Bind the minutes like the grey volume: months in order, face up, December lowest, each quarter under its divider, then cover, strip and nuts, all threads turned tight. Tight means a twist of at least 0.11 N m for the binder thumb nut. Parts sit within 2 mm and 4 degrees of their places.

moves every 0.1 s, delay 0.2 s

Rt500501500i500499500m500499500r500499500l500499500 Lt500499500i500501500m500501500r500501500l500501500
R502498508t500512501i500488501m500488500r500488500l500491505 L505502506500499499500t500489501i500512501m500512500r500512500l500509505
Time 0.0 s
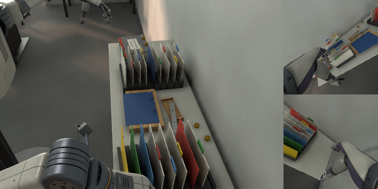C541 R489637314500600500599500510096t515488623i521606624m504606625r487607622l472604602e395629315 L446617513500600500401500490096t515512623i521394624m504394625r487393622l472396602e382602576

R505496520500499499500t500511501i500487501l500492504 L512504515501497497500i500513501l500508504
R509493534500497498500t500515501i500487501m500488500r500489500 L521508526501495496500t500485501i500513501m500512500r500512500
R512491544501497497500t500513500i500488500m500488500r500489500l501490504 L528511534501493494500t500487500i500512500m500512500r500512500l501510504
R514490551501496497500t500513500i500489500m500488500r500488500l500487502 L530513537501492494500t500487500i500511500m500512500r500512500l500513502
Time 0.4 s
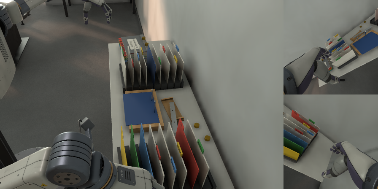C541 R490636319501600500599499511081t515498624i521594625m504596625r487596622l472596607e396629316 L449618516502600501401503487082t515502624i521406625m504404625r488404622l472404607e381603577

R514489552501496497500t500512500i500490500m500488500r500488500l500487501 L530514537502493493500t500488500i500510500m500512500r500512500l500513501
R514489551501496498500t500512500i500489500m500488500r500488500l500490500 L528517535502493493500t500488500i500511500m500512500r500512500l500510500
R514490552501497497500t500510500i500488500m500488500r500488500l500490499 L526522532502494494500t500490500i500512500m500512500r500512500l500510499
R514490552501497497500t500509500i500488500m500488500r500488500l500489500 L521522525501495495500t500491500i500512500m500512500r500512500l500511500
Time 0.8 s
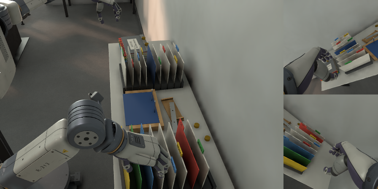C541 R497631341505600501598495517049t515515625i521579626m504580625r488580622l473580609e406632323 L463624532512599503404512476049t515485624i521421626m504420625r488420622l473420609e376607579

R514491552501497497500t500509500i500487500m500488500r500488500l500489500 L515520519501496496500t500491500i500513500m500512500r500512500l500511500
R514491550501496497500t500510500i500488500m500488500r500488500l500489500 L509513511t500490500i500512500m500512500r500512500l500511500
R513493549500496497500t500510500i500493500m500494500r500494500l500495500 Lt500490500i500507500m500506500r500505500l500505500
R513495548500497497500t500504500i500496500m500495500r500495500l500495500 Lt500496500i500504500m500505500r500505500l500505500
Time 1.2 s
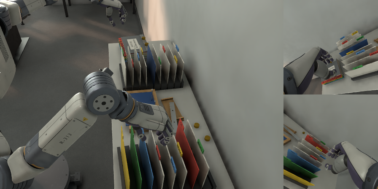C541 R503628359509600503597491521026t515525625i521565626m504567626r487567622l473568609e413632330 L470631540516599505406517472026t515475625i521435626m504434626r488433622l473432609e375610579

R513497548501497497500t500504500l500498500 Lt500496500l500502500
R513500548501496497500t500503499i500497499m500498499 Lt500498499i500503499m500502499
R512504546501496498500t501510497i500494498m500497499 Lt501489497i500506498m500503499
R512508544501497498500t500501500i500500499m500499500 Lt500498500i500500499m500501500
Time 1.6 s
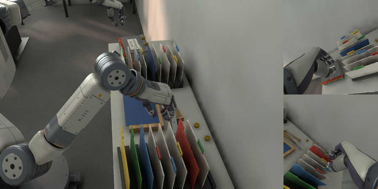C541 R509626379512599503596487525013t515532625i521559626m504560626r487561622l472562609e422632340 L470632540517598505406517471013t515468625i521441626m504440626r488440622l472438609e374611579

R511512542501497498500i500502500
R510513537501498497500 Li500496501m500499500
R508512529500498498500
R505508518
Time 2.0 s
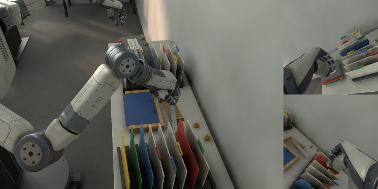C541 R514629396515599505594484530009t515535624i521558625m504559625r487560622l472562609e428634350 L470632540517598505406517471008t515465624i521442625m504441625r488440622l472438609e374611579

hold
R500500501
hold
hold
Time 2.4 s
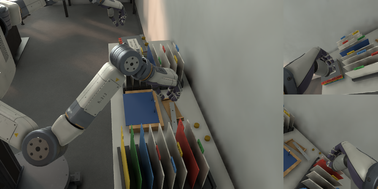C541 R516632403516599505594483531010t515534624i521559625m504559625r487560622l472562609e430635355 L470632540517598505406517471010t515466624i521440625m504441625r488440622l472438609e374611579

B501500498
B505500487
B512500471
B518500457
R503503498501500500500 B519501453
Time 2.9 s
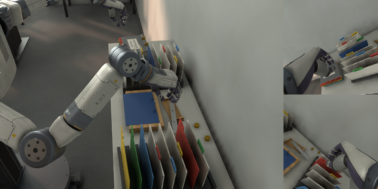C541 R516631398517599504594483528010t515534624i521559625m504559625r487560622l472562609e429635353 L474632537517598505405518474010t515466624i521440625m504441625r488440622l472438609e377611579

B516502460
B508501477
hold
R497497502
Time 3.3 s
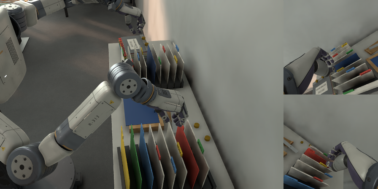C541 R517633376517598503597483516010t515534624i521559625m504559625r487560622l472562609e424636343 L493632519517599503402517486010t515466624i521440625m504441625r488440622l472438609e402611573

hold
hold
hold
hold
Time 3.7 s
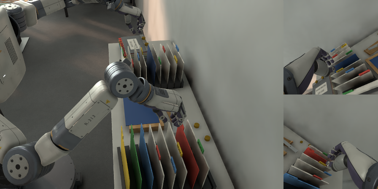C541 R516632376517598503597482516010t515534624i521559625m504559625r487560622l472562609e423636342 L492632519517598503402517486010t515466624i521440625m504441625r488440622l472438609e404611572

hold
R499500500
R500506500e500506500 L500506500e500506500
R501515500e500514500 L501514500e500514500
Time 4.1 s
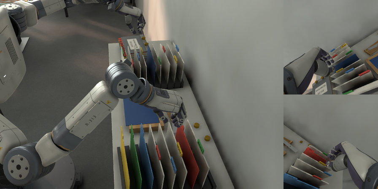C541 R516632376517598503597482516010t515534624i521559625m504559625r487560622l472562609e423636342 L492632519517598503402517486010t515466624i521440625m504441625r488440622l472438609e404611572

R501523500e500521500 L500523500e500521500
R500527500e499525500 L500527500e499524500
R500526500e499525500 L500526500e499524500
R500524500e499523500 L500524500e500523500
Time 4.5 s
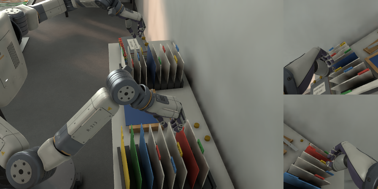C541 R516639376517598503597482516010t515534624i521559625m504559625r487560622l472562609e423641342 L492638519517598503402517486010t515466624i521440625m504441625r488440622l472438609e404615572

R500520500e500520500 L500520500e500520500
R500513500e502516500 L500513500e501517500
hold
hold
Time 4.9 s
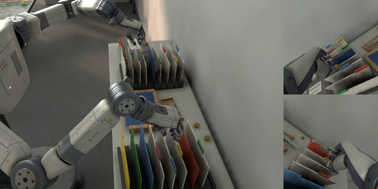C541 R516648376517598503597482516010t515534624i521559625m504559625r487560622l472562609e423650342 L492648519517598503402517486010t515466624i521440625m504441625r488440622l472438609e403625572

hold
hold
hold
hold
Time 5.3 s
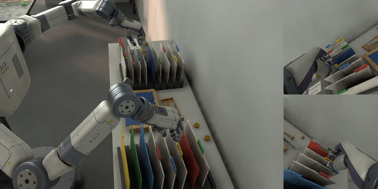C541 R516648376517598503597482516010t515534624i521559625m504559625r487560622l472562609e423652342 L492648519517598503402517486010t515466624i521440625m504441625r488440622l472438609e404627572

R500500500e498492492
Re496483484
Re494480481
Re494479482
Re494478483
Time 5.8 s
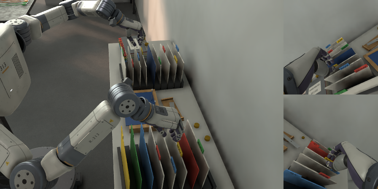C541 R516648376517598503597483516010t515534624i521559625m504559625r487560622l472562609e422649339 L492648519517598503402517486010t515466624i521440625m504441625r488440622l472438609e404627572

Re495477485
hold
hold
hold
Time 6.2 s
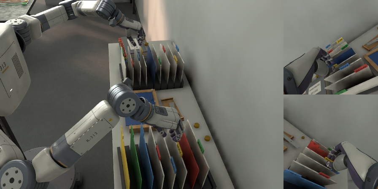C541 R516648376517598503597482516010t515534624i521559625m504559625r487560622l472562609e420640332 L492648519517598503402517486010t515466624i521440625m504441625r488440622l472438609e404627572

R500511501
R499522503
R499528503
R499527502
